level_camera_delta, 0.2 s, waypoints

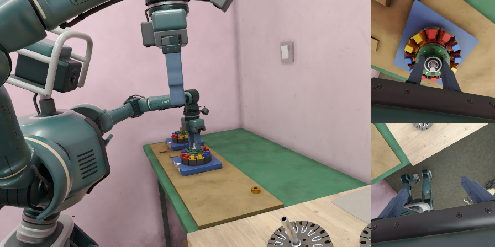R -19 55 469, 0 100 0, 3 0 -100, 110. L 3 366 1129, 0 100 1, 52 0 -85, 33. Base. Camera 465, -2 23 97, 100 10 0

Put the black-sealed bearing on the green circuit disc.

R500500500 L500502500500500500511 B500500500
